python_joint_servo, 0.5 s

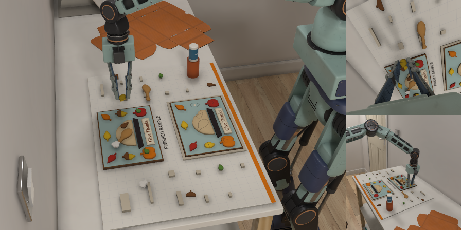R joints -3 70 -38 65 50 62 53, 642 -140 70, 2 12 -99, -100 8 -1, 22. Torso joints 439. Base. Camera 711 1060 1018, -14 -74 -66, -98 20 -1
arm.servo_j([-0.051, 1.220, -0.657, 1.138, 0.869, 1.076, 0.930])
arm.gripper.move(0.022)
torso.move(0.439)
base.move(0.000, 0.000, 0.000)

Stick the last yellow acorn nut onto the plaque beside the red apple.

arm.servo_j([-0.116, 0.981, -0.527, 1.609, 0.654, 0.863, -0.113])
arm.gripper.move(0.015)
